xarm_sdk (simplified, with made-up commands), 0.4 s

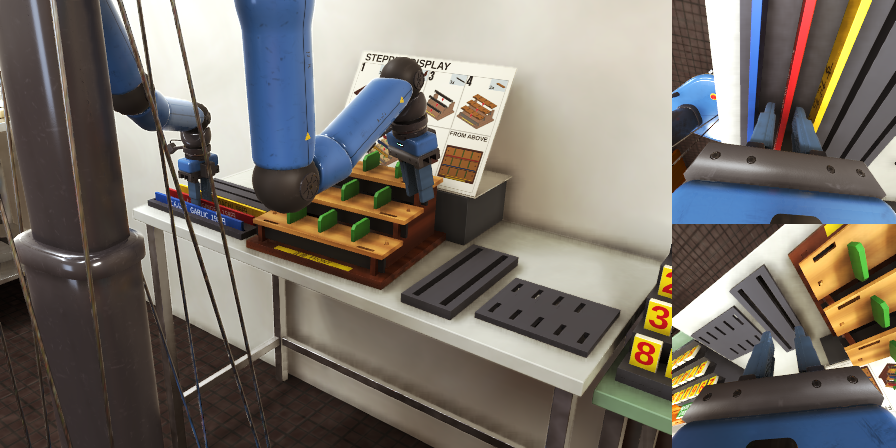R 425 -293 212, 20 -12 -97, 50 86 0, 31. L 544 353 30, 0 0 -100, 99 -17 0, 27. Base. Camera -677 -716 636, 81 44 -39, 48 -88 0
right.set_servo_cartesian([424.9, -292.7, 211.8, -179.9, 13.7, 149.7])
right.set_gripper_position(278)
left.set_servo_cartesian([543.9, 352.7, 29.9, 179.8, 0.0, 80.2])
left.set_gripper_position(240)
base.move(0.0, 0.0, 0.0)

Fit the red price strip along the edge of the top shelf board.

right.set_servo_cartesian([424.8, -292.7, 211.8, -179.9, 13.7, 149.7])
left.set_servo_cartesian([543.9, 352.7, 29.8, 179.8, 0.0, 80.2])
left.set_gripper_position(0)
base.move(0.0, -0.1, 0.0)
